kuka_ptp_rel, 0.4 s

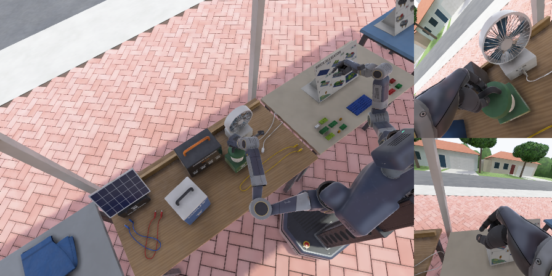R joints 49 66 -20 92 47 -90 34, 581 -366 369, 43 40 -81, 87 -43 25, 0, tips 15 35 125, 16 58 125, 6 43 74, -10 40 66, -22 39 60. L joints 60 92 -77 85 71 -71 29, 587 335 233, 0 4 -100, -100 -6 0, 8, tips 15 -33 124, 24 -56 126, 6 -56 126, -10 -40 66, -21 -39 60. Torso joints 551. Base. Camera 92 682 1426, 47 -17 -87, -53 -84 -13

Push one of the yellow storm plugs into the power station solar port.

R: GRIP(0.6)
L: PTP_REL {A1 -0.04, A2 -0.01, A3 -0.02, A4 -0.05, A5 -0.01, A6 0.01, A7 -0.01}
L: GRIP(0.1)
L: SET_thumb({thumb_x 0.9, thumb_y -8.1, thumb_z -2.3})
L: SET_index({index_x -0.6, index_y 3.0, index_z -1.6})
L: SET_middle({middle_x -0.4, middle_y 3.5, middle_z -2.0})
